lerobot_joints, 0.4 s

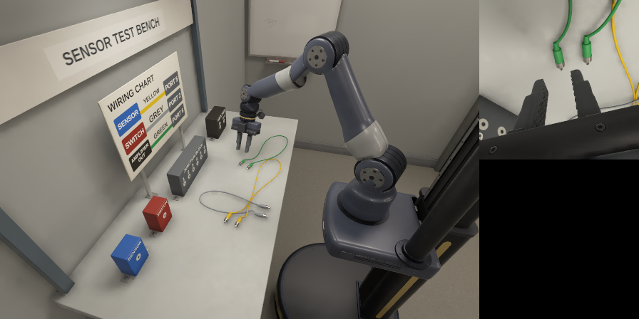R joints 27 45 77 21 65 -114, 526 -157 954, 7 33 -94, -97 23 1, 30. Torso joints 535. Base. Camera 295 638 1583, 23 -73 -64, -96 -28 -2
{"j1.pos": 27.3, "j2.pos": 45.1, "j3.pos": 77.0, "j4.pos": 21.3, "j5.pos": 65.0, "j6.pos": -114.1, "grip.pos": 27, "t1.pos": 535.4, "forward.pos": 0.0, "left.pos": 0.0, "turn_left.pos": 0.0}

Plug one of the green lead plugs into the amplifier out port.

{"j1.pos": 26.5, "j2.pos": 49.1, "j3.pos": 80.2, "j4.pos": 23.8, "j5.pos": 56.6, "j6.pos": -112.0, "grip.pos": 27, "t1.pos": 535.4, "forward.pos": 0.0, "left.pos": 0.0, "turn_left.pos": 0.0}
